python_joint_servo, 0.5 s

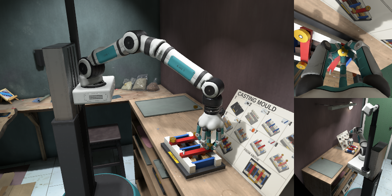R joints 39 60 60 0 60 64, 601 -443 84, 0 0 -100, -23 -97 0, 22, tips 0 -20 147, 19 -7 146, 11 16 147, -10 15 146, -19 -5 146. Torso joints 713. Base. Camera 295 -1234 584, 6 94 -33, 100 -7 -3
arm.servo_j([0.688, 1.047, 1.042, 0.002, 1.047, 1.115])
arm.gripper.move(0.022)
arm.move_thumb(0.000, -0.020, 0.147)
arm.move_index(0.019, -0.007, 0.146)
arm.move_middle(0.011, 0.016, 0.147)
arm.move_ring(-0.010, 0.015, 0.146)
arm.move_little(-0.019, -0.005, 0.146)
torso.move(0.713)
base.move(0.000, 0.000, 0.000)

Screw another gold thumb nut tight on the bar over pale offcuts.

arm.servo_j([0.687, 1.040, 1.044, 0.003, 1.053, 0.999])
arm.gripper.move(0.026)
arm.move_thumb(0.000, -0.022, 0.146)
arm.move_index(0.021, -0.007, 0.146)
arm.move_middle(0.013, 0.017, 0.147)
arm.move_ring(-0.012, 0.017, 0.146)
arm.move_little(-0.020, -0.005, 0.146)
